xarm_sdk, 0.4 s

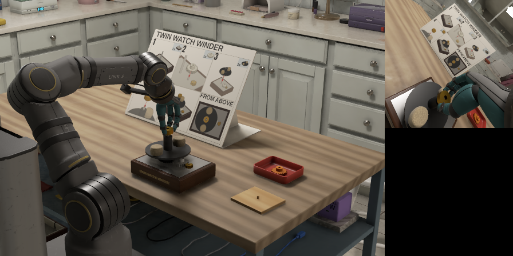R 470 209 129, -2 0 -100, 97 25 -1, 23, tips 13 22 105, 20 58 105, 5 57 105. Base. Camera -614 -857 732, 69 62 -37, 67 -74 0
arm.set_servo_cartesian([470.1, 209.0, 129.2, -179.1, -0.3, 104.6])
arm.set_gripper_position(242)
arm.move_thumb(12.6, 21.8, 104.5)
arm.move_index(20.5, 57.7, 105.5)
arm.move_middle(4.7, 56.9, 104.9)
base.move(0.0, 0.0, 0.0)

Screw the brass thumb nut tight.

arm.set_servo_cartesian([470.1, 211.8, 129.5, -179.8, 0.0, 45.8])
arm.set_gripper_position(93)
arm.move_thumb(15.5, 35.1, 100.5)
arm.move_index(19.3, 50.7, 103.5)
arm.move_middle(4.8, 51.4, 103.0)
base.move(0.1, 0.0, 0.0)
